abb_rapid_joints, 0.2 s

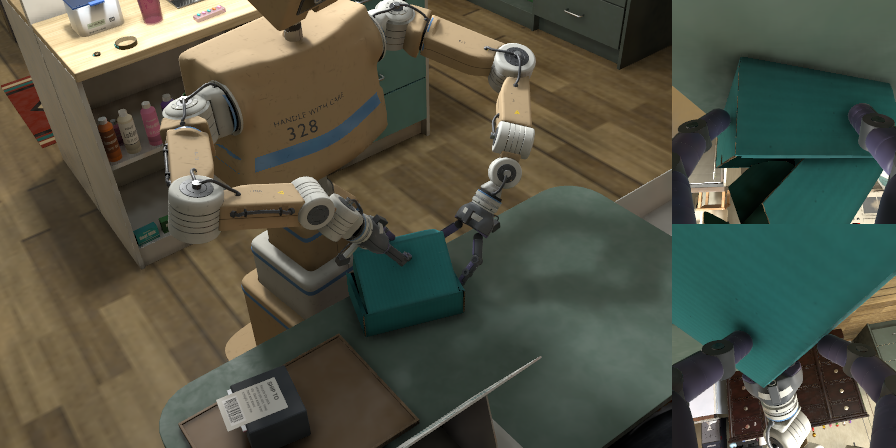R joints 97 36 -106 111 -36 10 3, 373 -52 144, -2 67 -75, -96 20 20, 43, tips 0 -29 145, 0 31 146. L joints 76 30 -97 85 -38 17 -40, 413 52 46, -5 -71 -70, 100 -7 0, 82, tips 0 53 149, 0 -46 150. Torso joints 410. Base. Camera 1242 -856 1196, -62 46 -64, 66 75 -9
T_ROB_R: MoveAbsJ [97.1,36.0,-106.0,110.5,-36.0,10.3,2.9], vmax, fine, tool0;
T_ROB_R: g_MoveTo 43.4;
T_ROB_R: Set_thumb [0.0,-29.5,145.3];
T_ROB_R: Set_index [0.0,30.6,145.7];
T_ROB_L: MoveAbsJ [76.0,30.4,-97.3,84.7,-38.1,17.5,-39.7], vmax, fine, tool0;
T_ROB_L: g_MoveTo 82.0;
T_ROB_L: Set_thumb [0.0,52.9,149.0];
T_ROB_L: Set_index [0.0,-45.6,150.0];
Set_torso [410.3];
Set_base [0.0,0.0,0.0];

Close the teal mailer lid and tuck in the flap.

T_ROB_R: MoveAbsJ [96.5,35.5,-107.5,118.2,-35.3,-4.8,-0.3], vmax, fine, tool0;
T_ROB_R: g_MoveTo 41.6;
T_ROB_R: Set_thumb [0.0,-30.5,145.3];
T_ROB_R: Set_index [0.0,29.6,145.7];
T_ROB_L: MoveAbsJ [76.1,30.5,-97.3,84.6,-38.2,17.6,-39.7], vmax, fine, tool0;
T_ROB_L: g_MoveTo 120.3;
T_ROB_L: Set_thumb [0.0,66.0,146.5];
T_ROB_L: Set_index [0.0,-71.2,144.6];
